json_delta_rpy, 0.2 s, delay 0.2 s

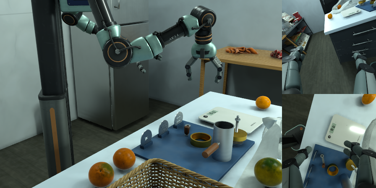R 491 -279 192, 15 19 -97, 89 -45 5, 84, tips 0 -54 146, 12 47 147, -12 47 147. L 392 301 114, 68 -59 -44, -73 -58 -36, 126, tips 0 75 145, 12 -74 147, -12 -74 147. Base. Camera 91 -1343 510, 14 94 -33, 99 -15 -1

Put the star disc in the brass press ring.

{"right": {"position": {"x": -25.7, "y": -16.3, "z": -8.5}, "rotation": {"roll": -2.6, "pitch": 2.0, "yaw": -2.8}, "grip": 0.43, "thumb": {"thumb_x": 0.0, "thumb_y": 5.4, "thumb_z": 0.1}, "index": {"index_x": 0.0, "index_y": -6.4, "index_z": 0.1}, "middle": {"middle_x": 0.0, "middle_y": -6.4, "middle_z": 0.1}}}
